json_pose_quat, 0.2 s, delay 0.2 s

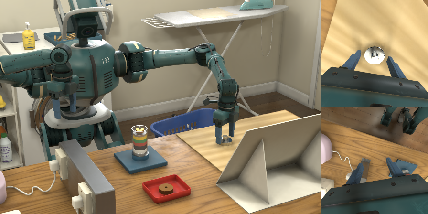R 401 -199 206, 0 -1 -100, -50 87 -1, 66. L 523 393 33, -1 1 -100, -37 93 1, 76. Base. Camera 2027 -637 902, -83 41 -38, 45 89 0
{"right": {"position": [0.401, -0.199, 0.206], "rotation": [0.000, 0.257, -0.966, 0.003], "gripper": 0.066}, "left": {"position": [0.523, 0.393, 0.033], "rotation": [0.006, 0.186, -0.983, -0.006], "gripper": 0.076}, "base": [0.000, 0.000, 0.000]}

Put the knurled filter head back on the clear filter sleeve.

{"right": {"position": [0.401, -0.198, 0.206], "rotation": [-0.001, 0.257, -0.966, 0.004]}, "left": {"position": [0.523, 0.393, 0.023], "rotation": [0.005, 0.187, -0.982, -0.006]}}
